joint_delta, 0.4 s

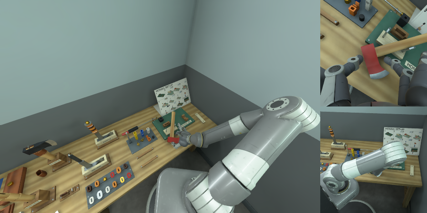R joints 50 54 36 142 -25 -22 23, 448 80 72, 37 50 -78, 91 -35 21, 59, tips 0 -42 176, 30 124 157, 0 40 178, -30 124 157. Torso joints 808. Base. Camera 19 164 917, 68 7 -73, 10 -99 0

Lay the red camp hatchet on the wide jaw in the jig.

R499503498498499500501500t500500500m500500500r500500500 B500500500
